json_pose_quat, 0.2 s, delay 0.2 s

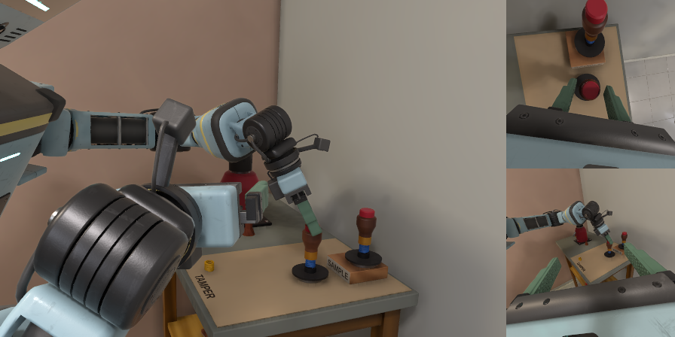R 481 -101 278, 14 99 -9, 99 -13 10, 110. L 637 282 114, 46 3 -89, 5 -100 0, 48. Base. Camera 546 -572 416, -3 97 -22, 100 4 2
{"right": {"position": [0.481, -0.101, 0.278], "rotation": [0.417, -0.532, -0.510, -0.533], "gripper": 0.110}, "left": {"position": [0.637, 0.282, 0.114], "rotation": [0.008, -0.972, -0.023, -0.235], "gripper": 0.048}, "base": [0.000, 0.000, 0.000]}

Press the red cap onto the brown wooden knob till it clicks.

{"left": {"position": [0.630, 0.281, 0.152], "rotation": [0.007, -0.972, -0.023, -0.234], "gripper": 0.060}}
